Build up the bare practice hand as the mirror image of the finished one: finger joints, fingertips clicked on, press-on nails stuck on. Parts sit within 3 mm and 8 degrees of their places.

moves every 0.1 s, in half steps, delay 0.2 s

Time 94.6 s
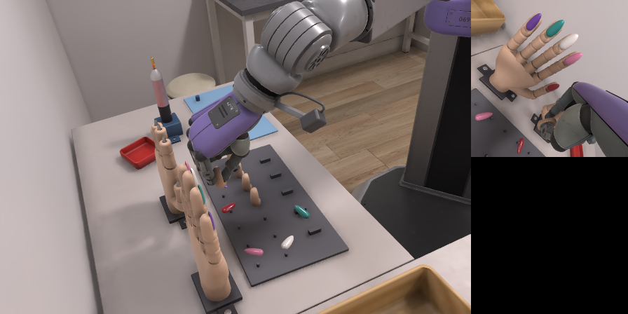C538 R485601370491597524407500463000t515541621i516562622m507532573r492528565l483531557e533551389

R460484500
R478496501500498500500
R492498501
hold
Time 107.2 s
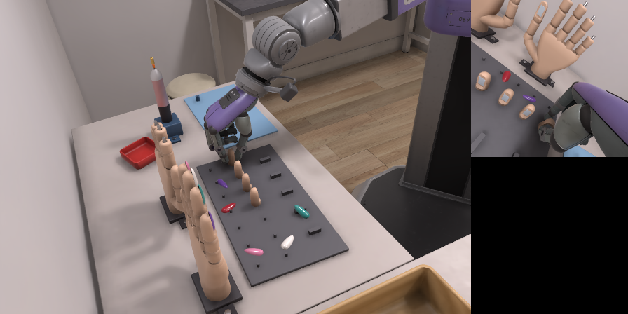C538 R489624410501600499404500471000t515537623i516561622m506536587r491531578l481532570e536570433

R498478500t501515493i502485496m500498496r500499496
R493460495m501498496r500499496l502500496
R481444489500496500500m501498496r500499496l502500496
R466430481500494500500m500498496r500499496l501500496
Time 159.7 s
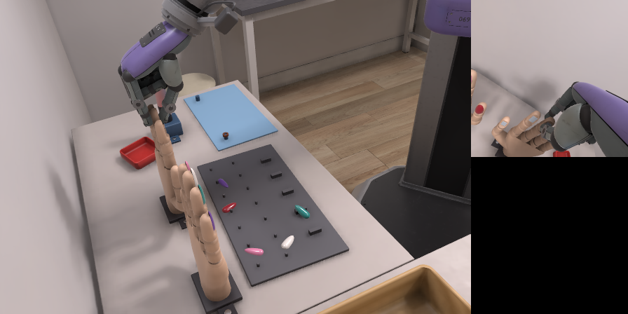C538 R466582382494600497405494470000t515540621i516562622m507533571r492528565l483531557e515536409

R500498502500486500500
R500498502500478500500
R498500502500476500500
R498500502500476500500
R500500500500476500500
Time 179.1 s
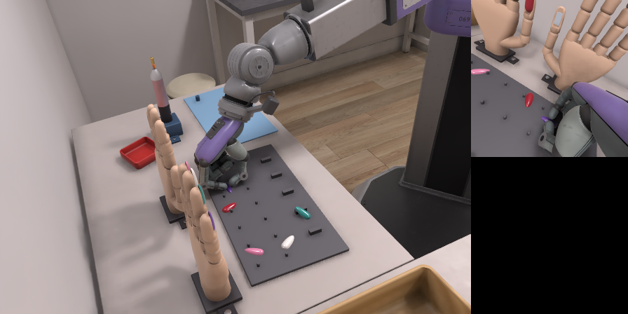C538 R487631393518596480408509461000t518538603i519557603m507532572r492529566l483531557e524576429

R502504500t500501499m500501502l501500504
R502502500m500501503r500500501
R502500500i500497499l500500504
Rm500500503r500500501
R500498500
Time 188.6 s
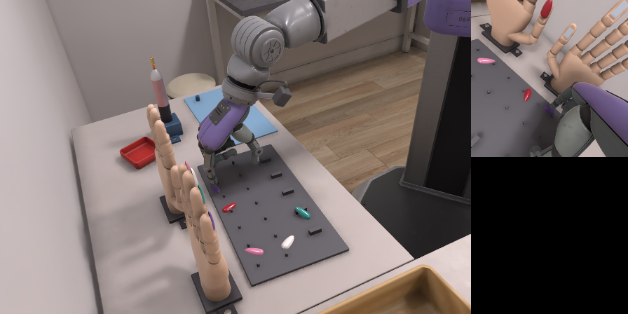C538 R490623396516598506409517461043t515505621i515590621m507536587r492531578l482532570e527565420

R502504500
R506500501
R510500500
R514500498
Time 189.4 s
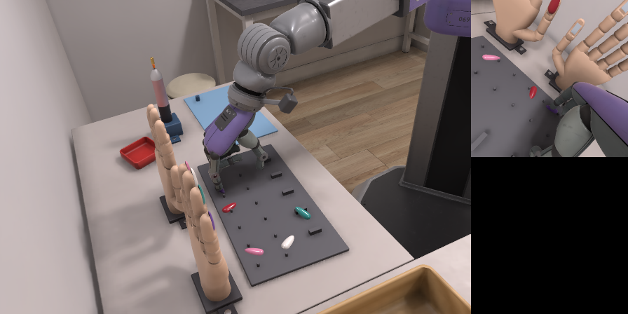C538 R492625396516599506409517461043t515505621i515590621m507536587r492531578l482532570e529567420

R521500507
R521500507i501501500
R519500507i501501501
R518500505
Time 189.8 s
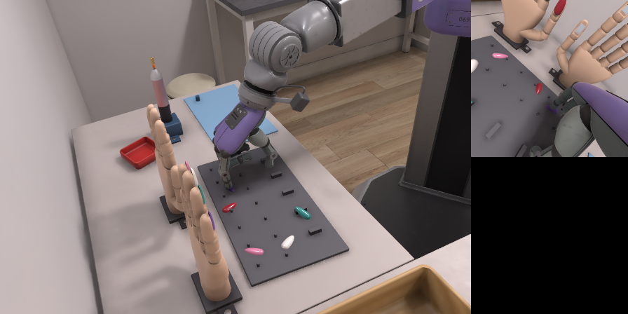C538 R497625396516599506409517461043t515505621i515590621m507536587r492531578l482532570e534567421

R514500504
Ri500499500
Ri500498500
hold
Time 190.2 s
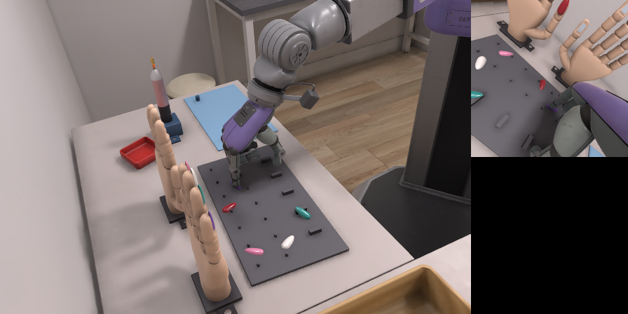C538 R500625397516599506409517461044t515505621i515592622m507536587r492531578l482532570e537567422

hold
Ri500499499
hold
R500494500t500502496i500497494
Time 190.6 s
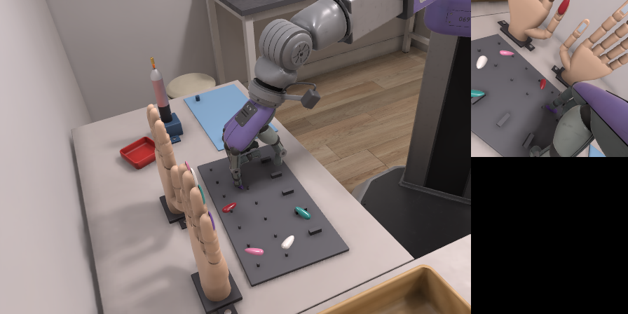C538 R500625397516599506409517461043t515505621i515590622m507536587r492531578l482532570e537567422

R496484501496498499500t500506490i500494490
R485482504488494498500t500510487i500492486
R471492506480488497500t501511489i501491488
R461502506475484494500t501511492i502490493
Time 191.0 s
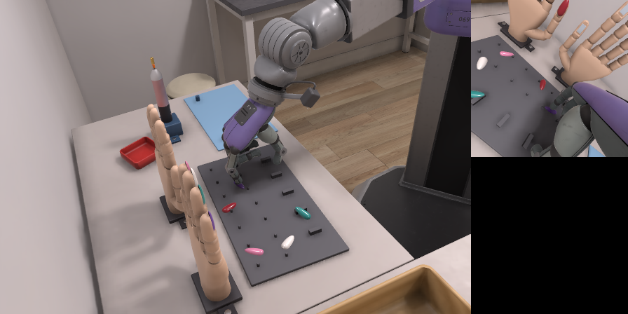C538 R500624397516599506410517461038t516508617i515586617m507536587r492531578l482532570e537566422

R457508506473484494500t501510496i502490498
R463508505475486494500t501510498i501490500
R475508504480490497500t501511499i501490499
R488506502488494498500i500495499
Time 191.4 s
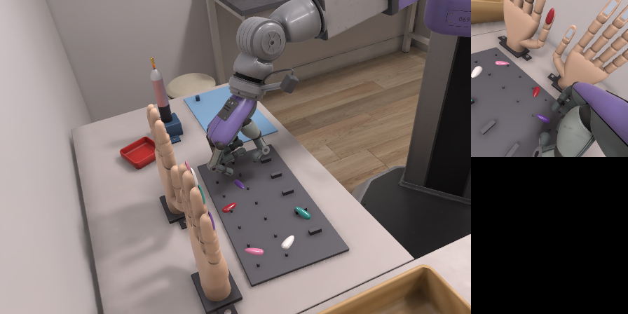C538 R493624398520598492415513450018t517522605i517574605m507536587r492531578l482532570e528568430

Rt500502500i500499500
R500500500t499496499i500497499m500499498r500499498l501500499
Rt499495500i500499500m499500500r499500500l500500501
Rt500499500i500498500
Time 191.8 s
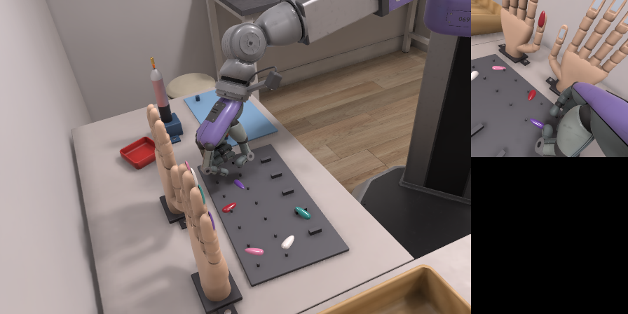C538 R490625398522596484418510444004t518532604i518566605m507536587r492531578l482532570e522571434

Rt500503500i500499500m500501501
Rt500505500
R502500498t501502499i501497499m500500499r501500499l501500499
R507506491500498500500t500502500i500499500m500500501l501500500
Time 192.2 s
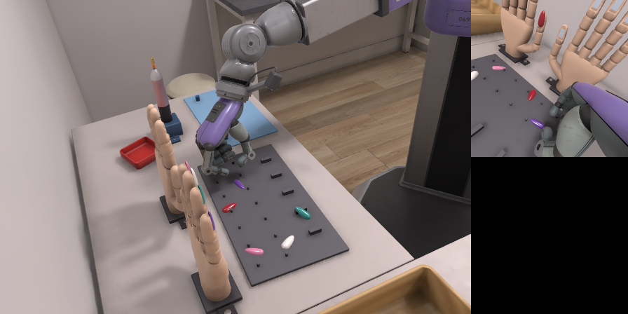C538 R490625398522596484417510444006t517529604i518564605m506536586r491531578l481532571e522571434

R513514484i500498499m500499500r500500499
R512520486498496500500i500501500m500500501
R509520491i500501500
R505518497
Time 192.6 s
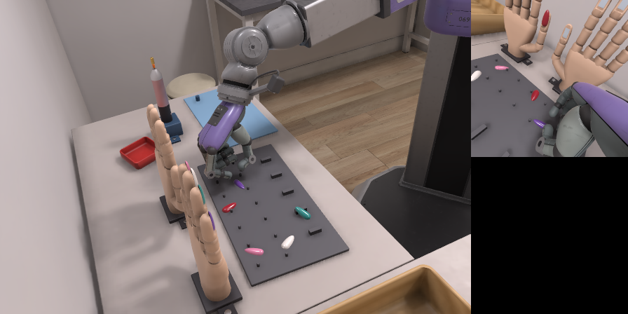C538 R491627396522596484418510444002t517532604i518562605m506536587r492531578l482532570e523572433

R502516498500500502500
R500512500
R502508500
hold
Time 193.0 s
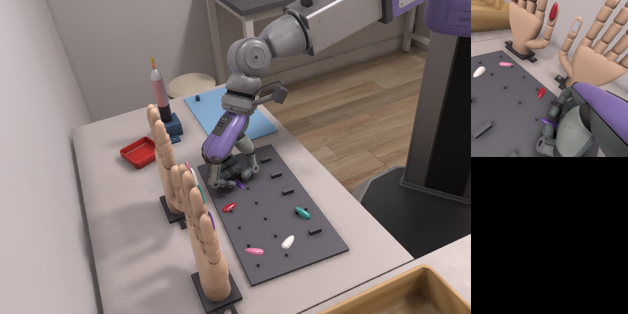C538 R492631395522596484419509442002t517533604i518563604m506536587r491531578l482532570e524576432

R502506502i499501502
Rt500502500i499500502
Rt500505500i500497501
Ri500497501
Ri500497501
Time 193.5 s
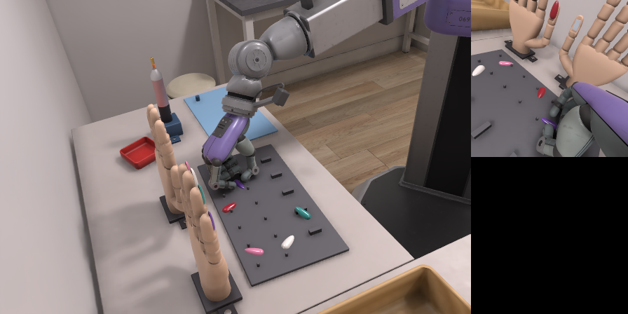C538 R492631394521596483419508442001t517533604i519562603m506536587r491531578l482532570e524576432

R502504500t500502500i500497500
Rt500502500i500496500
Rt500500501i500500501
Rt500501499i500498499m500500499l501500500
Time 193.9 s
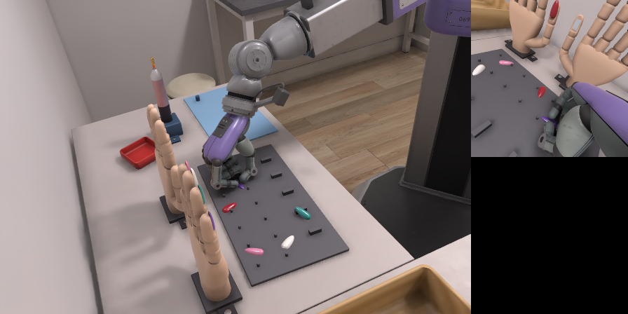C538 R492631395522596483419508442000t517537603i519557603m506536587r491531578l482532570e524576432

Rt501503498i501496498m500498496r500499496l501499497
Rt501504498l502499496
Rt500505498i501494498m500498496r500499496
Rm500498496r500499496l502500496
Rm500498496r500499496l501500496
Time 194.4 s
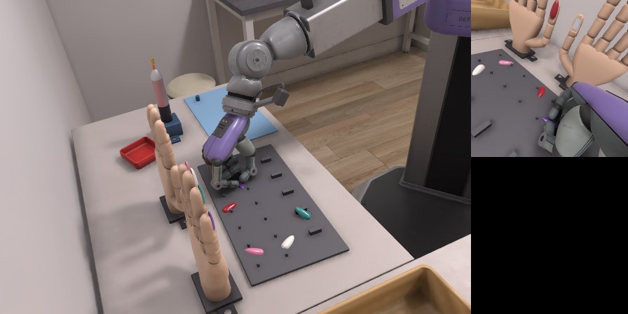C538 R492631395522596483419508442000t518538603i520557603m506534584r491531575l482531567e524576432

Rm500499496r500499496
Rm500499496r500499496l501500496
Ri501494497m500499496r500499496l501500496
Rm500499496r500499496
Rm500499496r500499496l500500497
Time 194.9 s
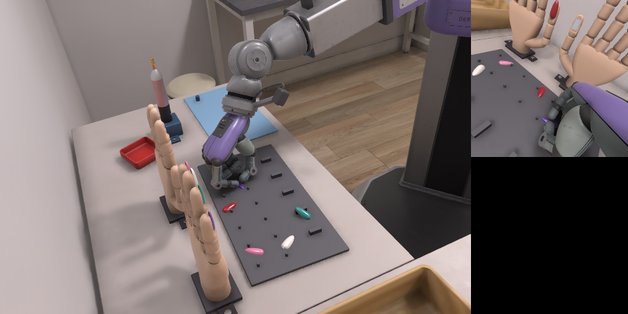C538 R492631395522596483419508442000t518538604i519557603m506533578r492529571l483531562e524576432

Rt500504498i501495497m500500496r500500496
Rt500503498
Ri501496498m500501498l501500501
Rt500502499m500501500r500501499l501500502
Ri500497498m500501502r500501500l501500503
R502502500m500501503l500500504
R502500500m500500503r500500501
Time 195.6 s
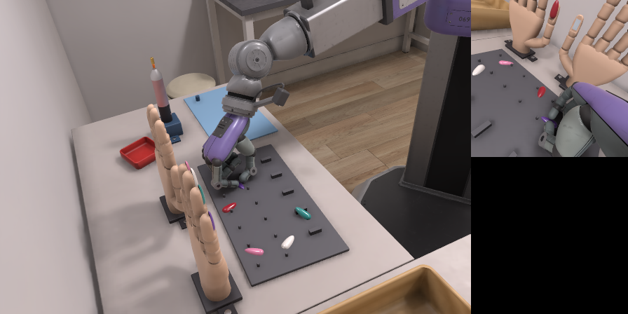C538 R492631395522596483419508442000t518538603i519557603m507533572r492529566l483531558e524576432

Rm500500503l500500503
R500498500t500501500r500500501l501500503
hold
R500496500t500501499i500497499m500501501
R502496500m500501501l500501502
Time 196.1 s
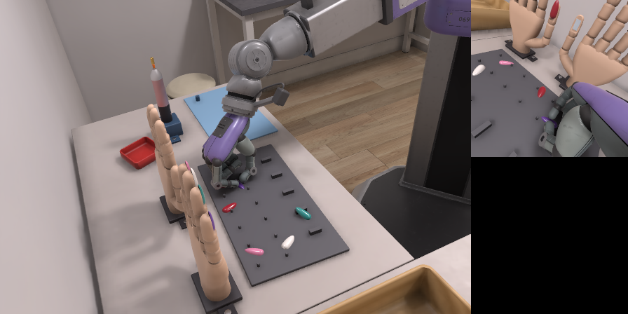C538 R492631395522596484419509442000t518537604i519557603m507533576r492529569l483530561e524576432

R502494500
R502492500m500500501r499500500
R500490502
R500486502
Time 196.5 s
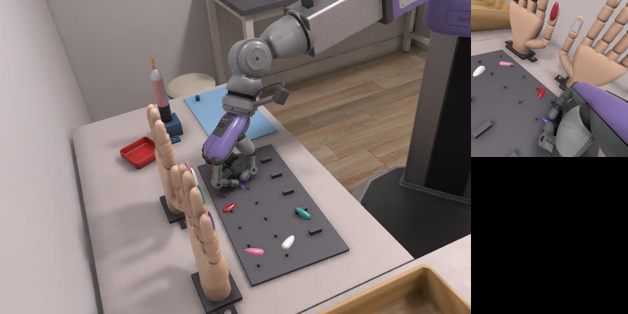C538 R492630394522596484419509442000t518537604i519557603m507534577r492529570l483531562e524576432

R500486500
hold
hold
hold
